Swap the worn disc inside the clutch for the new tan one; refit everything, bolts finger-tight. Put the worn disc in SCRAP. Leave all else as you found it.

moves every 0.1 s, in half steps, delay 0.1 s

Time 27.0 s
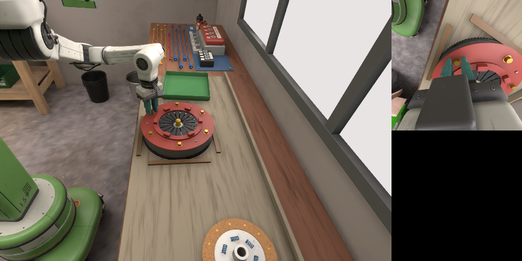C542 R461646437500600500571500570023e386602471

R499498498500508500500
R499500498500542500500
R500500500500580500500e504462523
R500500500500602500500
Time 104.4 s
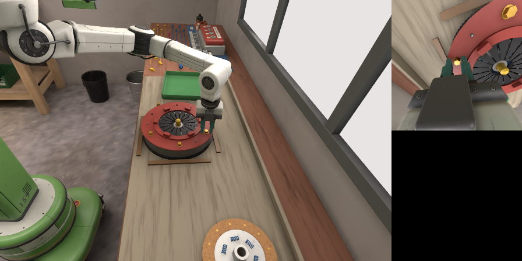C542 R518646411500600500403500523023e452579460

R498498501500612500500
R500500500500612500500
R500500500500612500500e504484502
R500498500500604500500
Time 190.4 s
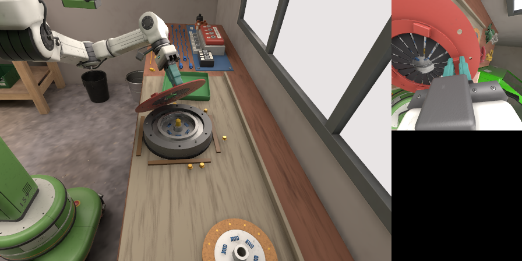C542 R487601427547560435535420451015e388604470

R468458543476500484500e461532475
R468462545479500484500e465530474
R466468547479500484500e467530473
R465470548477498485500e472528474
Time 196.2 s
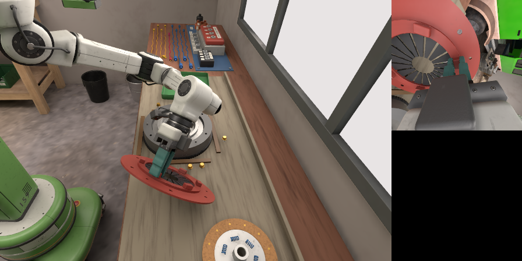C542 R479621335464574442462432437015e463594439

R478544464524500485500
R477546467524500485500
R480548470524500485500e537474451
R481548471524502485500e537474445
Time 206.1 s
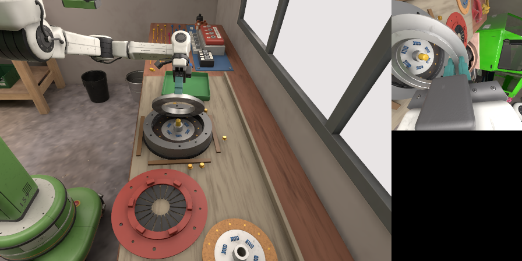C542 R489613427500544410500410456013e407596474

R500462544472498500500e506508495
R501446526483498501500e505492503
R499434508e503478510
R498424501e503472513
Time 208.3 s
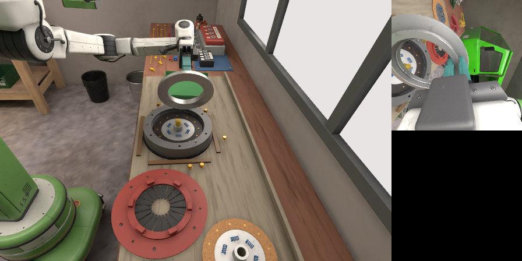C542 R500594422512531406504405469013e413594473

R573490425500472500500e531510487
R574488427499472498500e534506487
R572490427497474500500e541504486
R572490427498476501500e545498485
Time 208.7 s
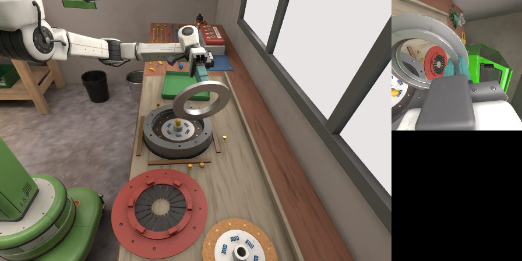C542 R516594406531531410510405471013e420597470

R572490427500476500500e550492484
R572488427500476500500e552486485
R570490428499476498500e555482485
R564494436499476498500e554478486
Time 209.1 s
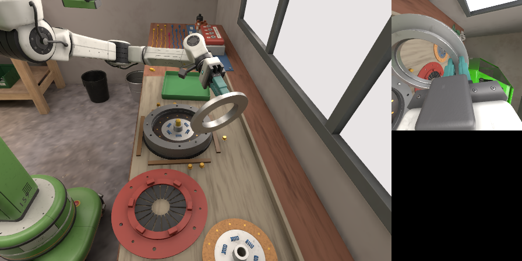C542 R532595390546531417516405473013e430595467

R554504446500480500500
R533522467500488500500
R512538487
R503550500
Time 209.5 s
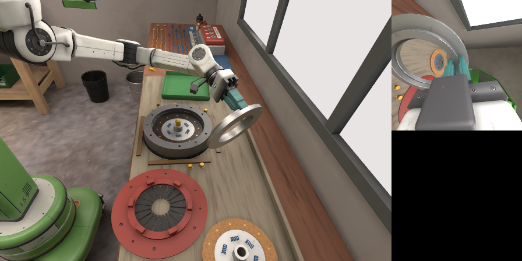C542 R542599380556531423518405475013e436596463

R498550501e490534485
R498550501e487534485
R496546501e489534483
R497536503e490528485
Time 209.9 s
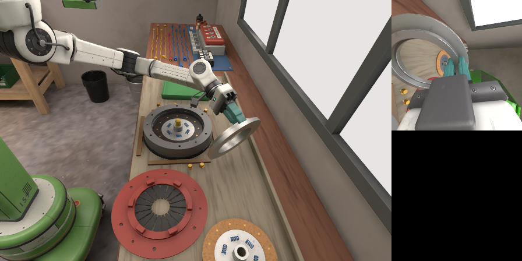C542 R542613380556531423518405475013e434604459

R496524501e494518490
R500512500500498500500
R502508496503500503500
R510506484511500509500
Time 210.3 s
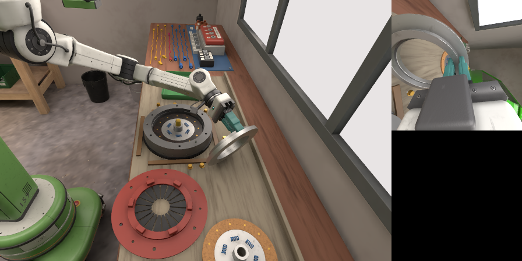C542 R542619380556532423520405474013e434606457

R520506470520500514500
R526514460527500519500
R529520457529502522500
R526526457531502521500
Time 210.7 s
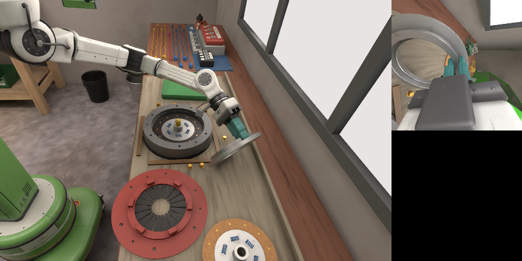C542 R547622373551549430530413461013e449589458

R526528460531500521500e589412457
R526532462531500521500e586418443
R526536465531500524500
R524540467531500521500
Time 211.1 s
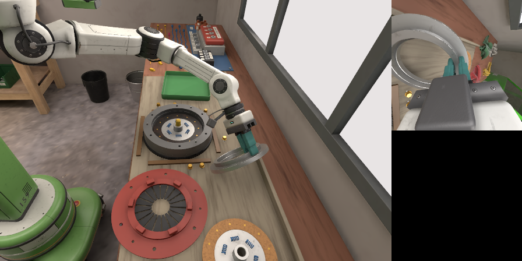C542 R554631363539574446544433440013e467572446

R522542471531500521500
R521544472531500521500
R519546476530500520500
R516544479530500517500
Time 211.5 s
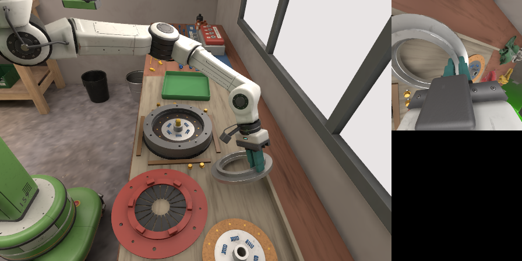C542 R558640358527589462553454428013e479568425

R513540481532498513500
R509536482534498506500
R506530485533498501500
R505524491528498500500e512492427
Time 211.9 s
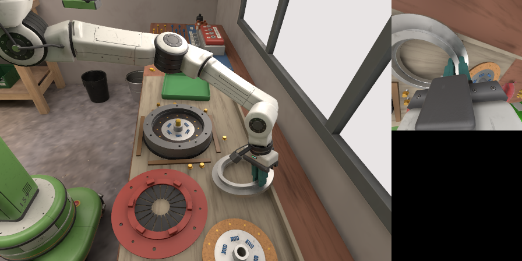C542 R560650353518597485557477421013e485568405

R505518496523498499500
R504514499516498500500
R503510500510498499500
R501504502506500498500
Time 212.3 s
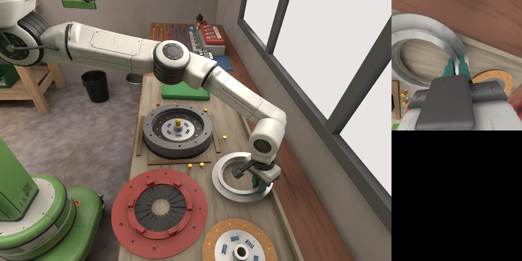C542 R561654352516599500558491419013e486569394

hold
R500502503502500499500
hold
hold
R500492500500500500500
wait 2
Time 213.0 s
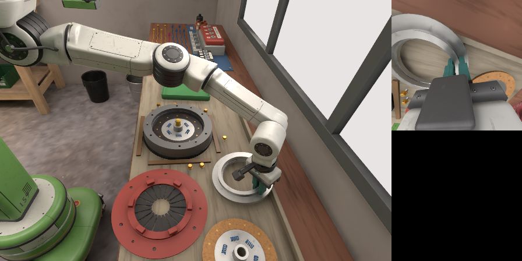C542 R561654352516599500558491419013e486569394

R498494501500500500500
R498492501
hold
R500492500500500500500
hold
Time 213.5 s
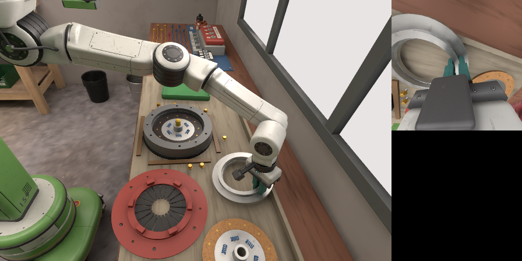C542 R561654352516599500558490419013e486569394

hold
R500500500500500500511
hold
hold
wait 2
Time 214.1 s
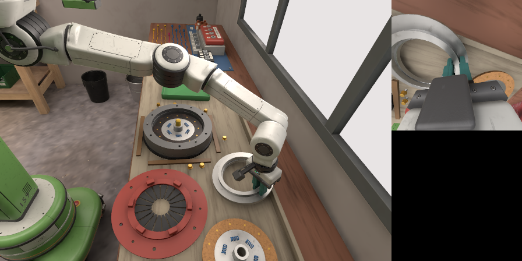C542 R561654352516599500558491419024e486569394

hold
hold
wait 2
R497492503504500499500
R494482502
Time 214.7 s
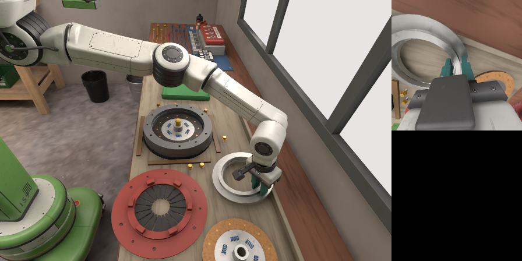C542 R561654352517599501558491419024e486569394

R493458501
R490442501
R492454499
Re501504510
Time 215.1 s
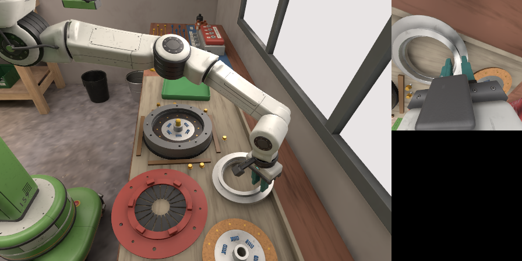C542 R559645352517599502558491419024e486562398

Re498528507
Re498530504
Re497528505
Re495526507
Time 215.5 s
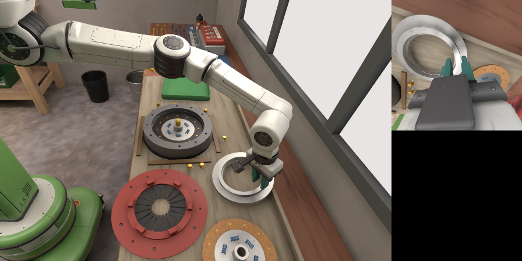C542 R559644352517599502558492419024e486567400

R492488506500500500530e495518519
R479464518e495498546
R458458538e490484579
R439476562500500503500e478486605
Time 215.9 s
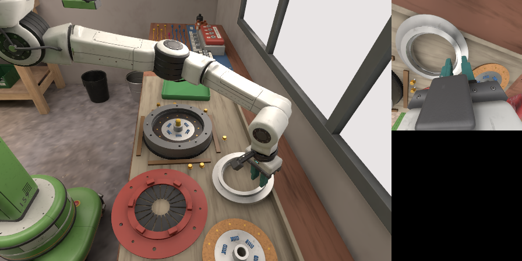C542 R555639356517599502558492419036e484568409

R427492577500500506500
R421500583500500506500
R416502584499500508500
R416502584499500508500e450496599
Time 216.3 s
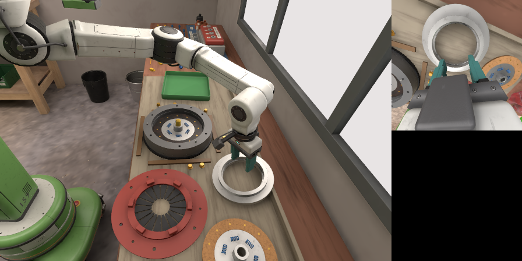C542 R539638372514599502558493419054e477568432

R419500584499500508500e448494591
R419500584499500508500e441494589
R418502582499500508500e436494585
R418502582499500508500
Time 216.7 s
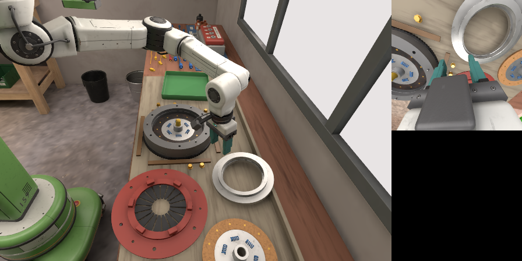C542 R525638387510599501559495419054e464566451

R417500585501498510500
R417500585499498511500
R419500584499500508500e412522566
R421500583499500508500e408522562
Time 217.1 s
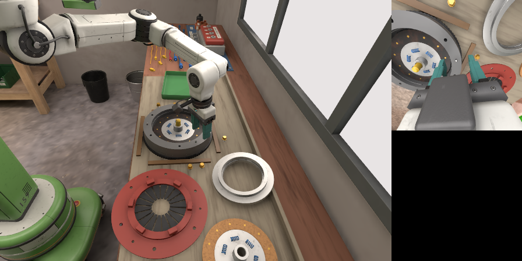C542 R506638407504600501559498419054e447568466

R424500580498500507500
R427500575500500506500
R442504559501500504500
R464512535
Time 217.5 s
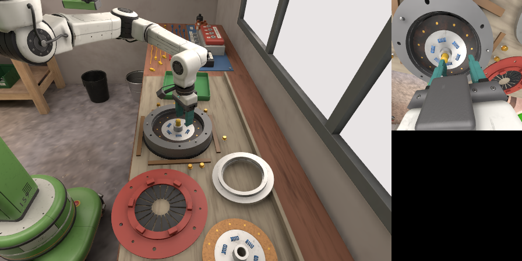C542 R491638422500600500559500420054e430569476

R483514517
hold
hold
hold
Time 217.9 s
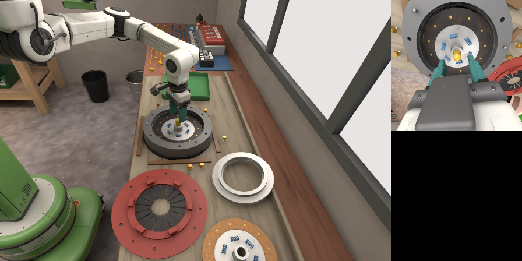C542 R489640424500600500559500420054e427570477

hold
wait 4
R501500502
hold
hold
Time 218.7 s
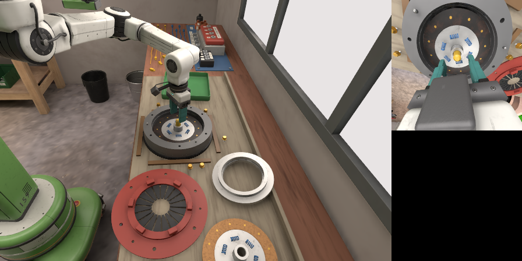C542 R489640425500600500559500420054e427570477

hold
R502512499
R502526499
R500538500
R500542500e499520496
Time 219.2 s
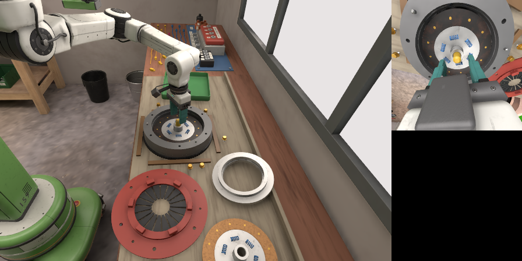C542 R490644424500600500559500420054e427573477

R498544501e499518496
R500542500e499520496
R499532498e497520497
R500518500e499510498
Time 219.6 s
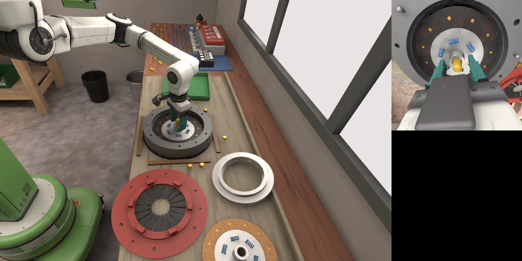C542 R489653425500600500559500420054e427577475

R500508500
R500504500
hold
R500498500500500500460
